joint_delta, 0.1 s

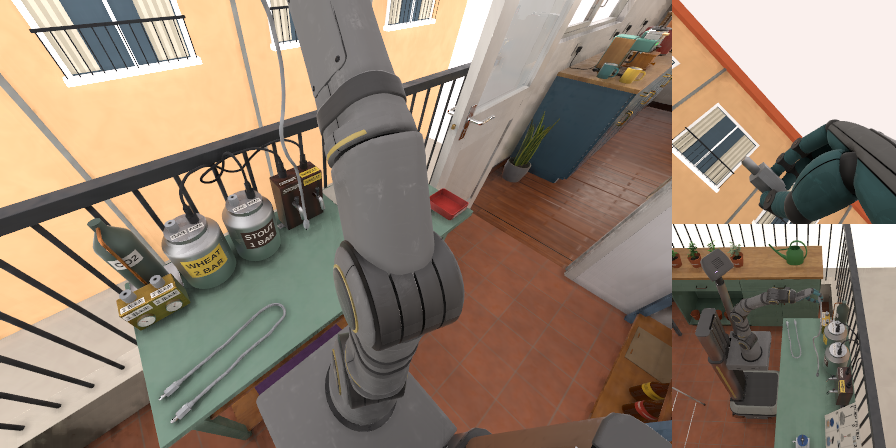R joints 27 -8 8 61 27 40 -20, 491 -61 1488, 80 -3 -60, 60 -3 80, 11, tips 12 26 104, 18 51 105, 3 50 105. Torso joints 518. Base. Camera 2 110 1490, 54 -42 -73, -61 -79 0

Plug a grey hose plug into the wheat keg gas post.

R500500500500500500500489t502520492i499488495m500495498
